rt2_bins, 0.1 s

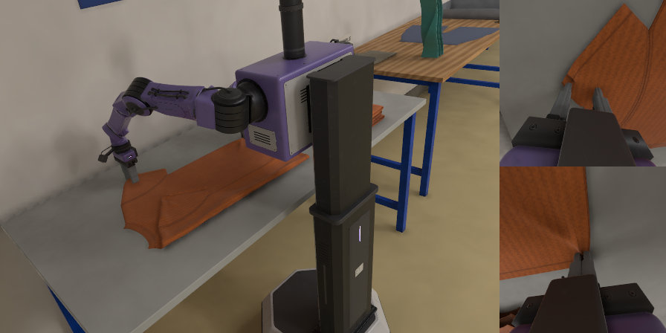R 517 -165 815, 0 0 -100, 100 -2 0, 5. L 629 345 822, 0 0 -100, -100 0 0, 42. Base. Camera -687 837 1557, 67 -55 -50, -69 -71 -13

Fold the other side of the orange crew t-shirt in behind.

0 128 128 128 128 128 128 237 128 128 127 128 128 128 141 128 128 128
